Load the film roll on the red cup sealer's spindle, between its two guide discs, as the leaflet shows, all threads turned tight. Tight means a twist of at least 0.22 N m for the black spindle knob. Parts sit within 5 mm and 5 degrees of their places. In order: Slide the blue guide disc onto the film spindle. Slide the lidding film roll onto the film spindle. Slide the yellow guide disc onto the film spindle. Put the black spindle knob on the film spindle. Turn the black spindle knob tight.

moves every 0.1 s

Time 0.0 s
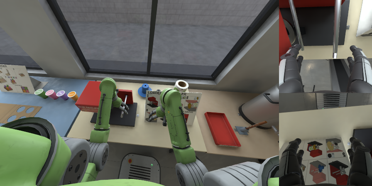C551 R540648314500600500401500514126t518426647i518574647m482574647r482426647e553613243 L463648332500600500599500486126t518574647i518426647m482426647r482574647e457611259

R500499499 L500499499
R503501502t500506500i500494500m500494500r500506500 L504497498501501500500
R508504506t500512500i500489500m500489500r500511500 L510494498502503499500
R516511515t500511500i500489500m500489500r500511500 L519490497504505498500
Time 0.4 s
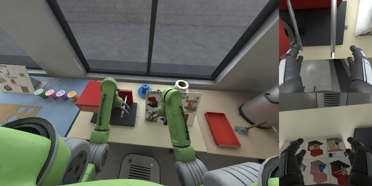C551 R542649316500600500401500514114t518435647i518565647m482565647r482435647e553613245 L466646332501600502599500483126t518574647i518426647m482426647r482574647e458611259

R526519524t500509499i500490499m500490499r500510499 L527487496505508497500
R539520529t500506500i500489500m500489500r500511500e504505521 L531484495506509497500
R551515528501499500500t500505500i500489500m500489500r500511500e508498520 L532483495506509497500
R558505523501497500500t500505500i500490500m500490500r500510500e511494520 L531484495506509497500
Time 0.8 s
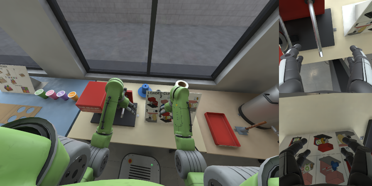C551 R559657327499600499401499513092t518444647i518552647m482552647r482448647e555616253 L479641330505599510596498471126t518574647i518426647m482426647r482574647e458611256

R562496517501494499500t500507500i500496500m500496500r500504500 L530485495506509497500
R563486513501492499500t500508500i500497500m500497500r500503500 L525486495505507497500
R562480509501491499500t500501501i500492500m500492500r500508500 L517491496503505497500e501504502
R561475505501491499500t500513500i500472497m500472497r500528497e511490511 L509495498502503498500e501504502
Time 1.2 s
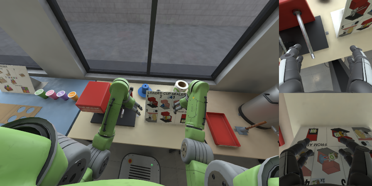C551 R585652333499600500400499501078t518450647i518544647m482544647r482456647e562611262 L488636329510598516592497462126t518574647i518426647m482426647r482574647e458612256

R560471503501490499500t500502500i500501500m500501500r500499500
R558467502500490499500 L500499499
R556463502500491499500
R552462500500491499500i500505500m500505500
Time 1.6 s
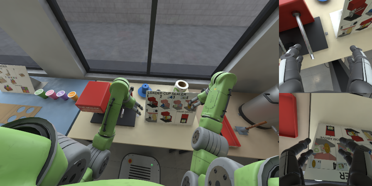C551 R609638334499600500401499488077t518453647i518546647m482546647r482454647e572600269 L488635329510598516592497461126t518574647i518426647m482426647r482574647e458612256

R550461499500491499500
R543463499501493499500
R535468500501496499500
R525477500
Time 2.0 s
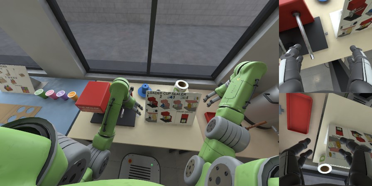C551 R626624335499600500402499479078t518453647i518547647m482547647r482453647e582587275 L488635329510598516592497461126t518574647i518426647m482426647r482574647e458612255

R516485500
R507493500
hold
R499498499
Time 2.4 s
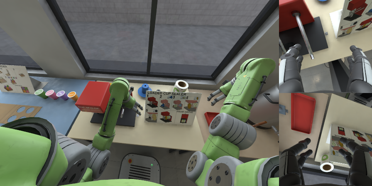C551 R629621335500600500402500479078t518453647i518547647m482547647r482453647e585583277 L488635329510598516592497461126t518574647i518426647m482426647r482574647e458612255

hold
R499499499
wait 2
R498499499 L498499499
hold
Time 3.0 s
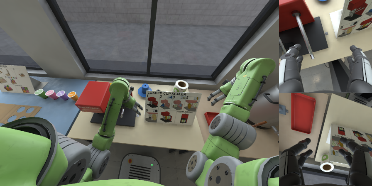C551 R629621335500600500402500479078t518453647i518547647m482547647r482453647e585583277 L488635329510598516592497461126t518574647i518426647m482426647r482574647e458611255

hold
hold
B500499502
B499497509
B497494518
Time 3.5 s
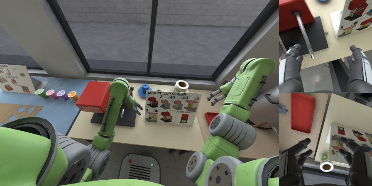C551 R629621335500600500402500479078t518453647i518547647m482547647r482453647e585583276 L488635329510598516592497461126t518574647i518426647m482426647r482574647e458611255

B495491527
B494488535
L500499497 B493485543
B492482551
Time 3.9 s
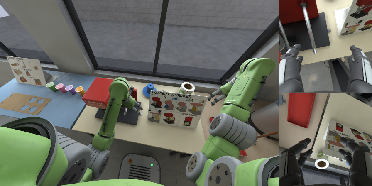C551 R629621335500600500402500479078t518453647i518547647m482547647r482453647e585583276 L488635329510598516592497461126t518574647i518426647m482426647r482574647e459611255

B491480559
B491478565
B490476571
R499499499 B489474575
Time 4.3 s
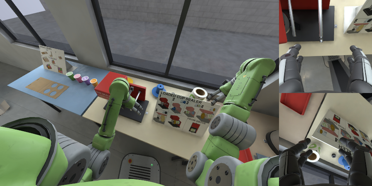C551 R629621335500600500402500479078t518453647i518547647m482547647r482453647e585583277 L488635329510598516592497461126t518574647i518426647m482426647r482574647e458611255

B488473579
B488472582
B488471584
B488470585
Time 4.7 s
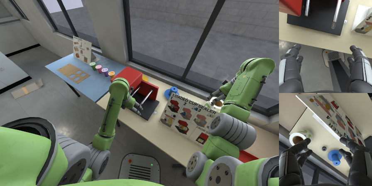C551 R629621335500600500402500479078t518453647i518547647m482547647r482453647e585583277 L488635329510598516592497461126t518574647i518426647m482426647r482574647e458611255

L500500500 B488470585
B488471585
B489472583
B489473580
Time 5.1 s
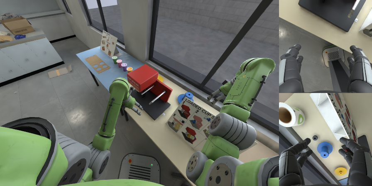C551 R629621335500600500402500479078t518453647i518547647m482547647r482453647e584583278 L488635329510598516592497461126t518574647i518426647m482426647r482574647e458611253

B489474575
B489476570
B490478565
B491480559
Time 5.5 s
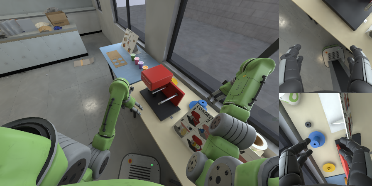C551 R629621335500600500402500479078t518453647i518547647m482547647r482453647e584583277 L488635329510598516592497461126t518574647i518426647m482426647r482574647e458611256

B493482552
B494485545
B494488536
B495491528
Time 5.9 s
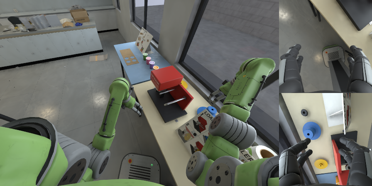C551 R629621335500600500402500479078t518453647i518547647m482547647r482453647e584583277 L488635329510598516592497461126t518574647i518426647m482426647r482574647e458611255

B497494519
B499497510
hold
hold
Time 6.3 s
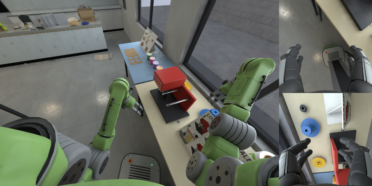C551 R629621335500600500402500479078t518453647i518547647m482547647r482453647e584583277 L488635329510598516592497461126t518574647i518426647m482426647r482574647e458611256

R504503501
R510507503
R521514506
R531521510500499500500
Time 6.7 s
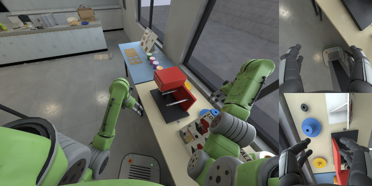C551 R633625337500600500402500479078t518453647i518547647m482547647r482453647e588585279 L488635329510598516592497461126t518574647i518426647m482426647r482574647e458611255

R538530512500496500500
R541536511501495499500
R539542507501494499500
R534545502501494499500
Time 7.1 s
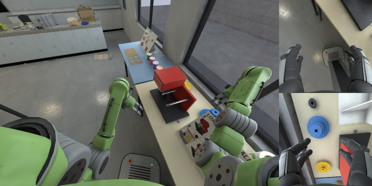C552 R650639341499600499404499473078t518453647i518547647m482547647r482453647e599590285 L488635329510598516592497461126t518574647i518426647m482426647r482574647e458611255

R527547499501495499500
R521547497501496498500
R513541498
R507533498
